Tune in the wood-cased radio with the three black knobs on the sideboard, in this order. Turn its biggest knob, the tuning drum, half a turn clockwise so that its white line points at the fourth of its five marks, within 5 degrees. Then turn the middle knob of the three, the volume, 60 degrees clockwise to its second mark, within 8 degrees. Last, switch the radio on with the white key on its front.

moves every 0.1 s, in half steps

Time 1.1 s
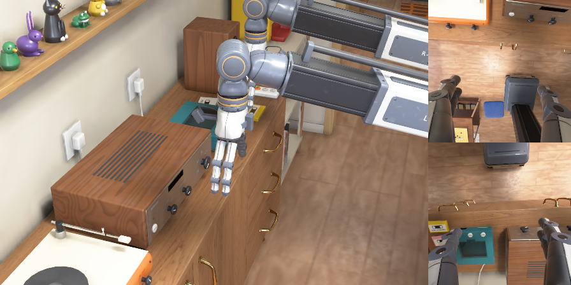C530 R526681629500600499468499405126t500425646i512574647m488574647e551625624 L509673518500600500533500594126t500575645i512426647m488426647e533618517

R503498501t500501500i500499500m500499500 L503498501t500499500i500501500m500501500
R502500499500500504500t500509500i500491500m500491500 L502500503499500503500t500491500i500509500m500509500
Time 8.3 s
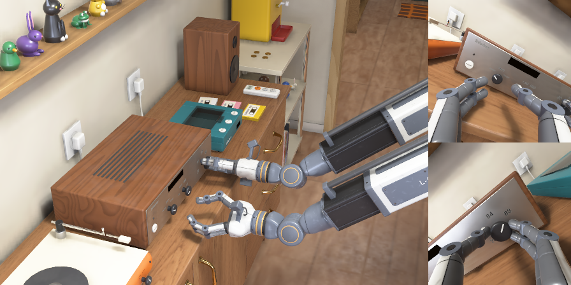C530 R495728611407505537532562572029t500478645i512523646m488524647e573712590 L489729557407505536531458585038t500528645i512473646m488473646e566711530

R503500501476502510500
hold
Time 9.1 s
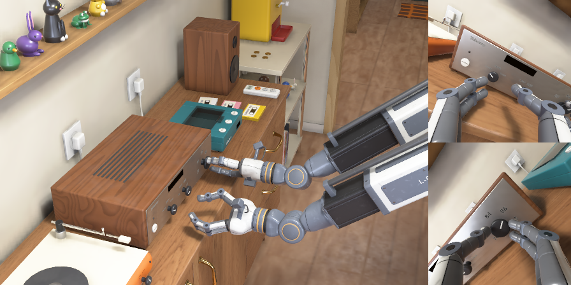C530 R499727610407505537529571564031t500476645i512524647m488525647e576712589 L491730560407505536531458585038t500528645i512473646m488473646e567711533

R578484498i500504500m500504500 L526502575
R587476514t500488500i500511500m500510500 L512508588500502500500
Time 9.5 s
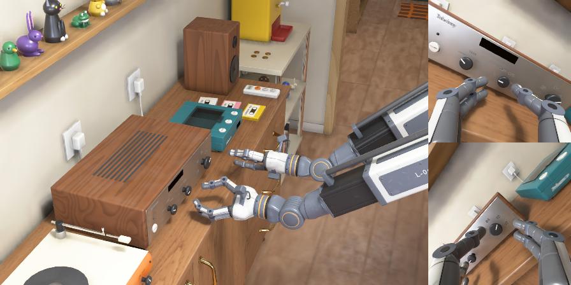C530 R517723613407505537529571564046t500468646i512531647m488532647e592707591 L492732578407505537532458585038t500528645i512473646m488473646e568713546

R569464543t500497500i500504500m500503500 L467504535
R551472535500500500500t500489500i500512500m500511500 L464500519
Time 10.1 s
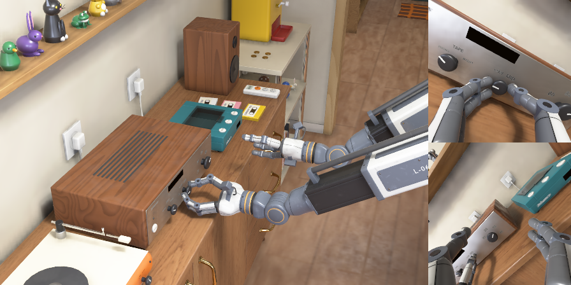C530 R526718620407505537529571564107t500437646i512561647m488562647e604700597 L484733583407505537532458585022t500521646i512481646m488481646e560715551

Ri500517499m500516499 Lt500499500i500501500m500501500
Rt500495501 Lt500495498i500503499m500501499
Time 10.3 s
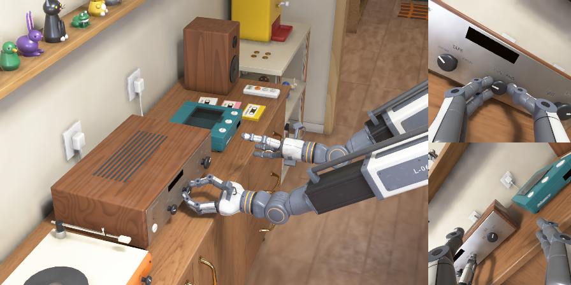C530 R526718620407505537529571564126t500429646i512573646m488573647e603700597 L484733582407505537532458585022t500521646i512481647m488482647e560715551

Rt500495500 Lt500489495i500507497m500505497
Lt500484493i500511495m500509496
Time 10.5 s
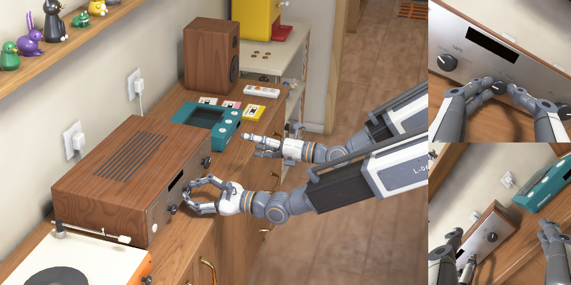C530 R526718620407505537529571564126t500426646i512574646m488574646e603700597 L484733583407505537532458585020t500519645i512482646m488483645e560715551

Lt500485494i500510496
R502498499 Lt500484494i500512496m500509497
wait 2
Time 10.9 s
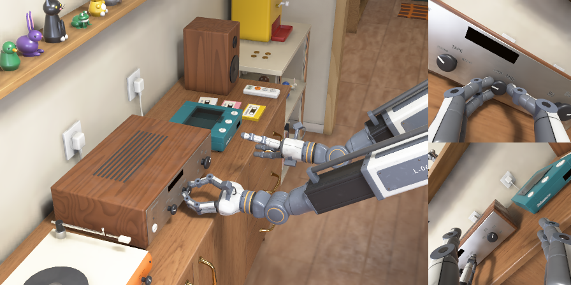C530 R526718620407505537529571564126t500424646i512574646m488574647e604700597 L484732583407505537532458585019t500519645i512482646m488484645e560715552

L501498497481500507500
L501498497458502515500
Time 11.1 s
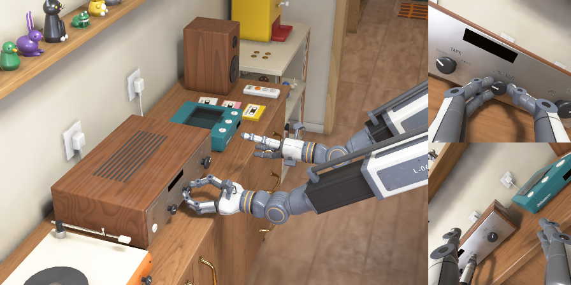C530 R526718620407505537529571564126t500424646i512574646m488574647e604700597 L484733583407505537533467588019t500519645i512482646m488484645e560715552

L502498496434504525500
L502500496417504532500
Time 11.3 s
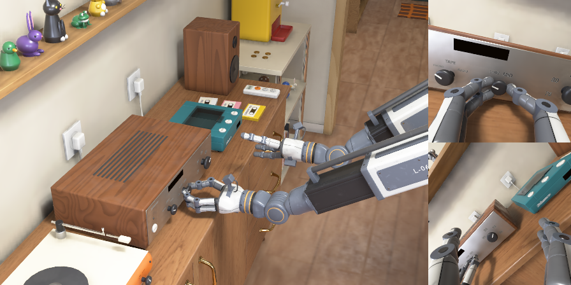C530 R526718620407505537529571564126t500424646i512574646m488574647e604700597 L484733582407506537537494593019t500519645i512482646m488484645e560714551

R502498499 L502498496407504538500
L502498496408504537500
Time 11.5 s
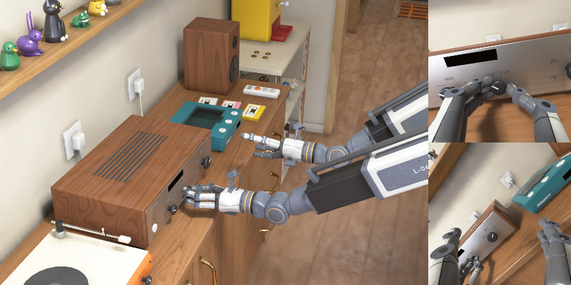C530 R526718620407505537529571564126t500424646i512574646m488574647e604701597 L484733582407505537537529588018t500519645i512482646m488484645e560715551

L502498496428504528500
L502498496455502517500
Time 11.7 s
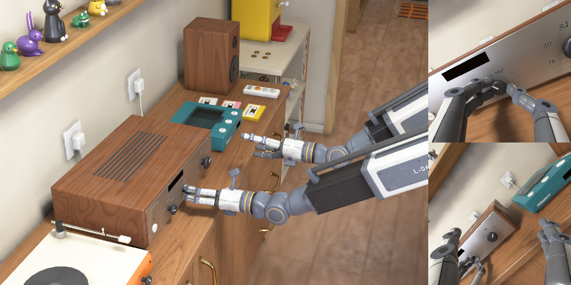C530 R526718620407505537529571564126t500424646i512574646m488574647e604701597 L484733582407505537534552578018t500519645i512482646m488484645e560715551

L501498497477500509500
hold
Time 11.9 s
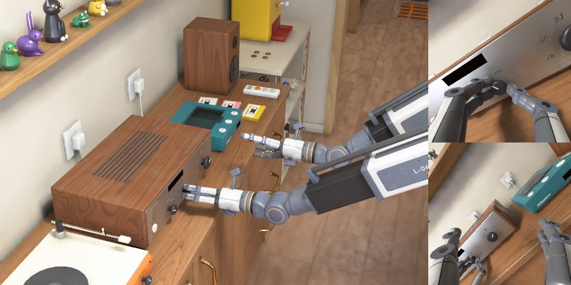C530 R526718620407505537529571564126t500424646i512574646m488574647e604701597 L484733582407505537533557575018t500519645i512482646m488484645e560715551

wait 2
L504498495t500492497i500506498m500504499
L509498495t500501500i500501500m500501500
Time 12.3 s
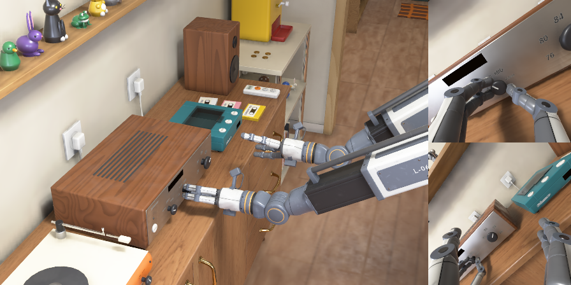C530 R526718620407505537529571564126t500424646i512574646m488574647e604701597 L484733582407505537533557575019t500519645i512482646m488484645e560715551

L519498489503500498500t500501500i500498500m500498500
L531498477506500494500t500503500i500497500m500497500
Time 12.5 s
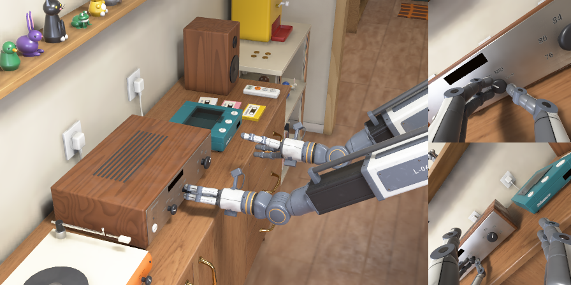C530 R526718620407505537529571564126t500424646i512574646m488574647e604701597 L485733581407505537533556576019t500520645i512482646m488484645e561715551

L539498452513498490500t500504500i500495500m500495500
L541500423517498485500t500496500i500504500m500501501
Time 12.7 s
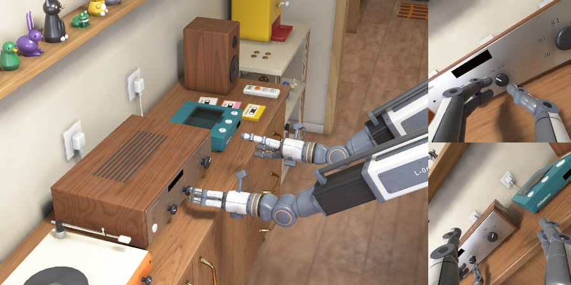C530 R526718620407505537529571564126t500424646i512574646m488574647e604701597 L489733577407507536535552578024t500522645i512479646m488482645e565713547

L518502404520498483500t500493500i500508500m500505501
L487504399521496481500t500499500i500501500m500499501
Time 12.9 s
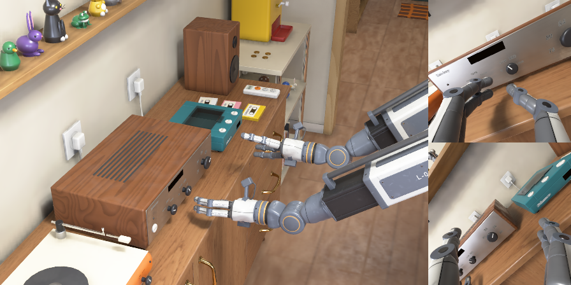C530 R526718620407505537529571564126t500424646i512574646m488574647e604701597 L492733567407510536537544582019t500518645i512482646m488483646e568712539

L459506403521496481500t500494498i500505499m500504499
L445506410521496481500t500496500i500504500m500504500
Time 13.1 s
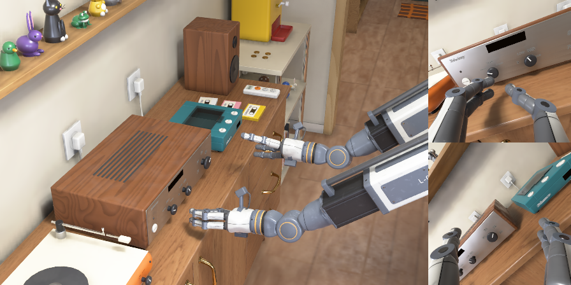C530 R526718620407505537529571564126t500424646i512574646m488574647e604701597 L488734557408514536539535585017t500518645i512483646m488483646e564710531

L436504422520496483500t500496500i500504500m500504500
L433504437519496484500t500498501i500503501m500503501
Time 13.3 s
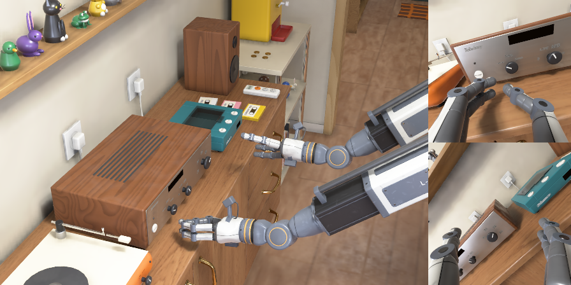C530 R526718620407505537529571564126t500424646i512574646m488574647e604701597 L481735548408517536540526588010t500514645i512487646m488487646e558710524

L445500465514498487500t500498500i500502500m500501500
L462498487509498492500t500492497i500507498m500506498
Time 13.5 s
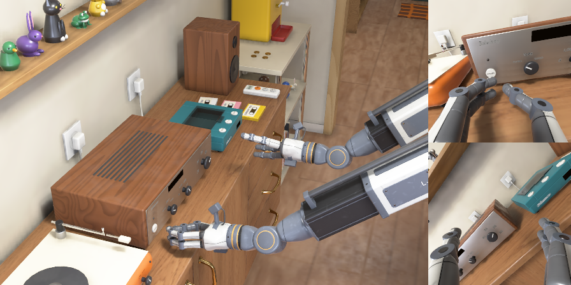C530 R526718620407505537529571564126t500424646i512574646m488574647e604701597 L475736544409520536540519590008t500513645i512488647m488487646e552710520

L483498498t500498499i500502499m500502499
Lt500494498i500506498m500506498
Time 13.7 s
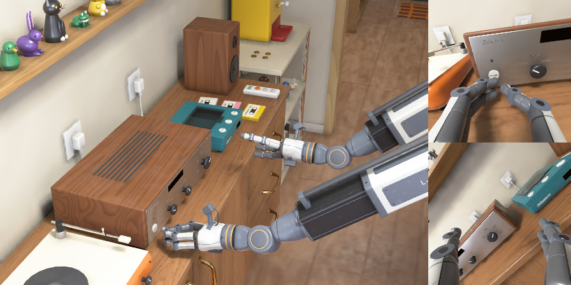C530 R526718620407505537529571564126t500424646i512574646m488574647e604701597 L472736543409520536540517590001t500509643i512491645m488490645e549710520

L500496500t500502502i500499501m500499501
Lt500497499i500503499m500502499
Lt500504502i500497502m500497502
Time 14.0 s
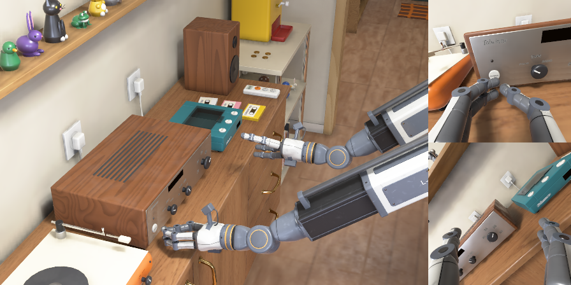C530 R526718620407505537529571564126t500424646i512574646m488574647e604701597 L472736543409520536540517590000t500509644i512492645m488491645e549710520

L492500502i500497501
L482502506
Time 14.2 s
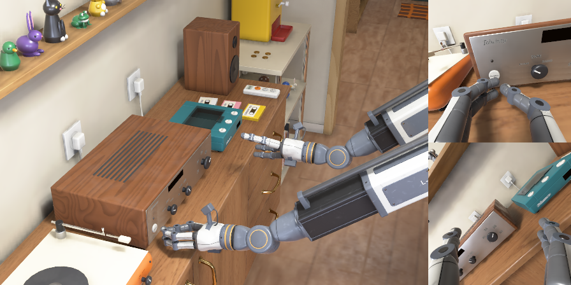C530 R526718620407505537529571564126t500424646i512574646m488574647e604701597 L472736543409520536540517590003t500510645i512491646m488490646e549710520

L476500507
L479498508
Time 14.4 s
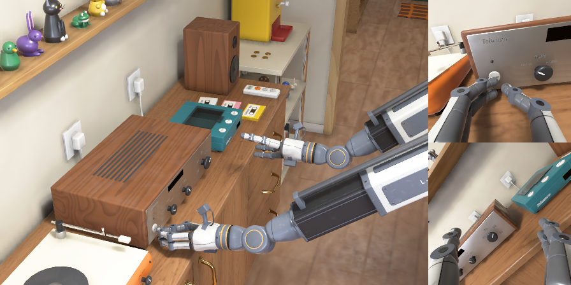C530 R526718620407505537529571564126t500424646i512574646m488574647e604701597 L469737544409520536540517590005t500511645i512489646m488489647e546711521

L487496505
hold
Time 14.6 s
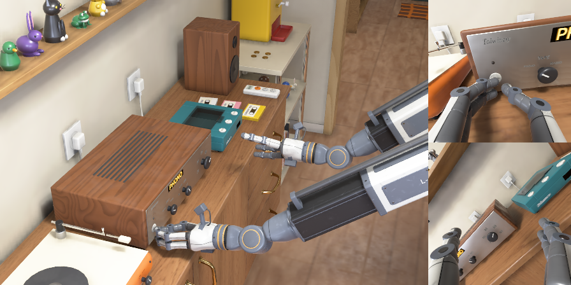C530 R526718620407505537529571564126t500424646i512574646m488574647e604701597 L468736544409520536539517590004t500512645i512491645m488489647e545711521

hold
Li500497502
L499496505i500496503
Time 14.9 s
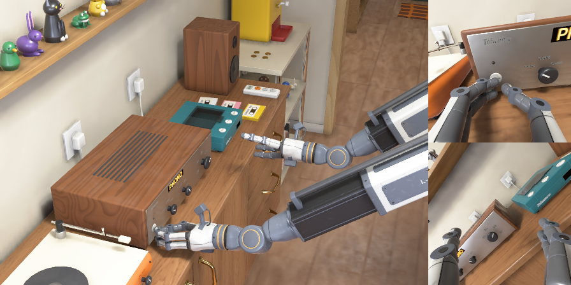C530 R526718620407505537529571564126t500424646i512574646m488574647e604701597 L468736544409520536539517590004t500512645i512491645m488489647e545711521

L508496502
L523496496i500496503
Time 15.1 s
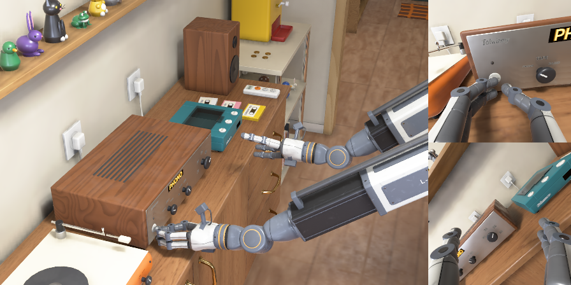C530 R526718620407505537530571564126t500424646i512574646m488574647e604701597 L469736544409520536539517590005t500512645i512489647m488489647e546711521

L550494482i500497502
L575490470t500504500i500495500m500496500
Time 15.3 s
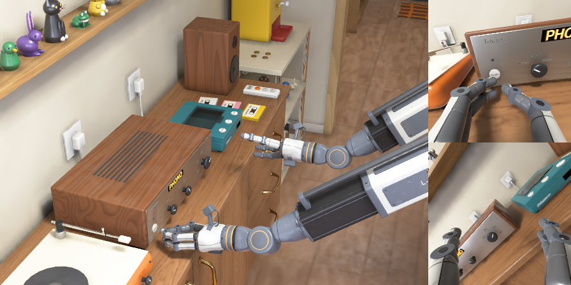C530 R526718620407505537530571564126t500424646i512574646m488574647e604701597 L473736543409520536540517590006t500512645i512488648m488489647e550710519

L586482466t500513500i500489499m500488500
L583476468t500520500i500481499m500480500
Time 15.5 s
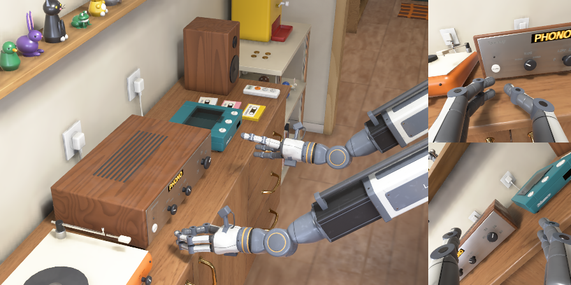C530 R526718620407505537529571564126t500424646i512574646m488574647e604701597 L484734538409520536540517590019t500519646i512482647m488483647e558708517

L560478476t500525500i500476499m500474500
L539484487t500527500i500473500m500472500
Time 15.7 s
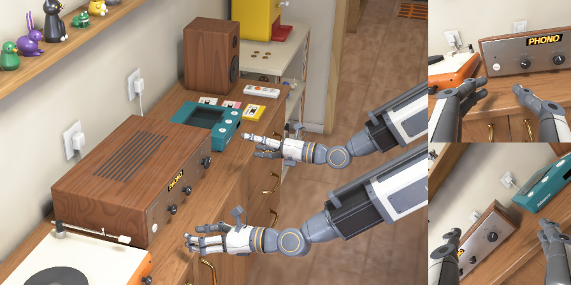C530 R526718620407505537529571564126t500424646i512574646m488574647e604701597 L490732536409520536540517590049t500534646i512467647m488468647e565705514

L518490494t500528500i500472500m500471500
Lt500526500i500471500m500471500
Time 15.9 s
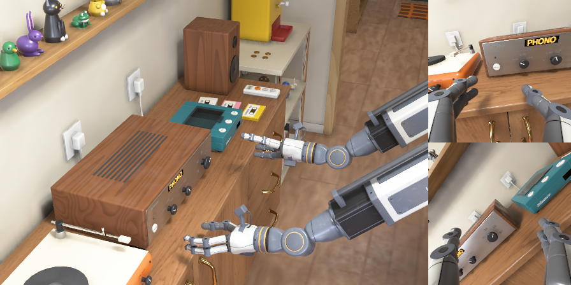C530 R526718620407505537529571564126t500424646i512574646m488574647e604701597 L491731536409520536540517590084t500551646i512450648m488450648e567704514

Lt500529499i500472499m500473499
Lt500519500m500484500
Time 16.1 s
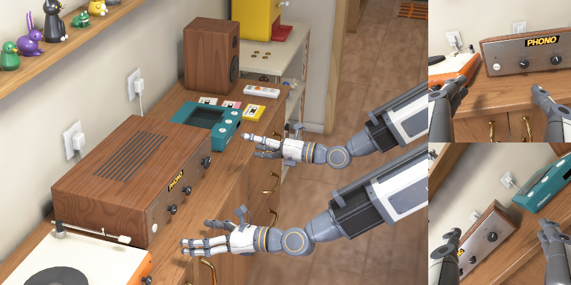C530 R526718620407505537529571564126t500424646i512574646m488574647e604701597 L491731536409520536540517590118t500568646i512433647m488433647e567704514

Li500489499m500489499
Lt500504499
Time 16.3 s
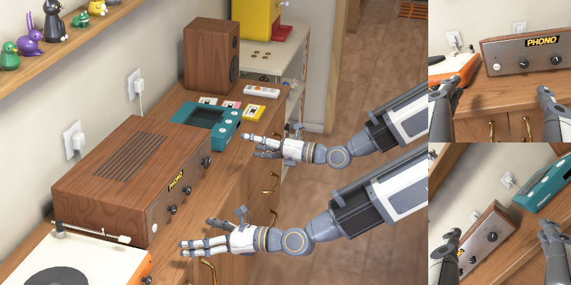C530 R526718620407505537529571564126t500424646i512574646m488574647e604701597 L491731536409520536540517590126t500574646i512427647m488428647e567704514

L502498499
hold
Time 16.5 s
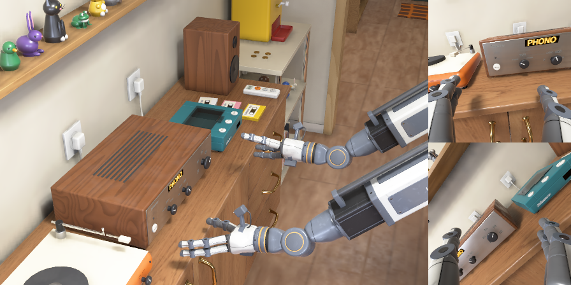C530 R526718620407505537529571564126t500424646i512574646m488574647e604701597 L491731535409520536540517590126t500575645i512426647m488426647e567704514

hold
hold
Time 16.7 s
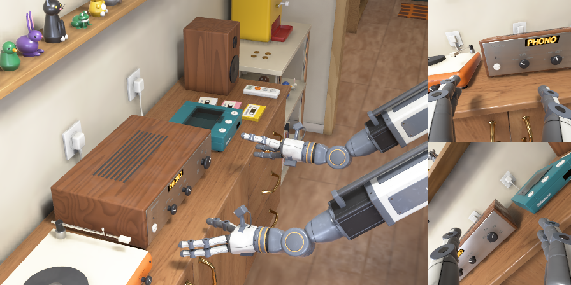C530 R526718620407505537529571564126t500424646i512574646m488574647e604701597 L491731535409520536540517590126t500575645i512426647m488426647e567704514

hold
hold
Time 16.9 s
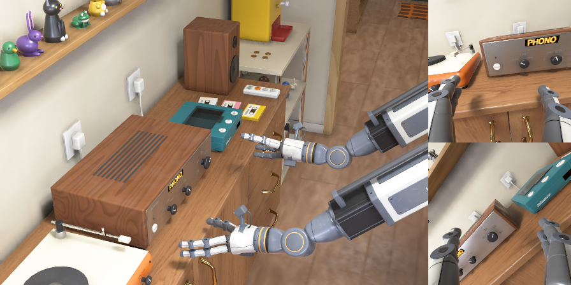C530 R526718620407505537529571564126t500424646i512574646m488574647e604701597 L491731535409520536540517590126t500575645i512426647m488426647e567704514

hold
hold
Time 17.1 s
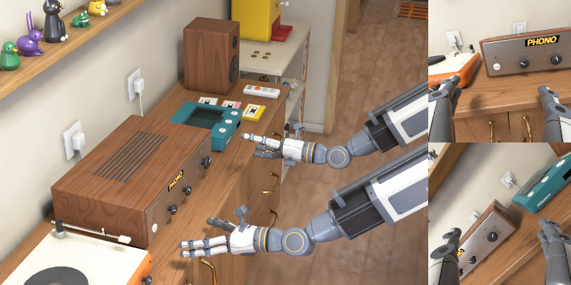C530 R526718620407505537529571564126t500424646i512574646m488574647e604701597 L491731535409520536540517590126t500575645i512426647m488426647e567704514

done
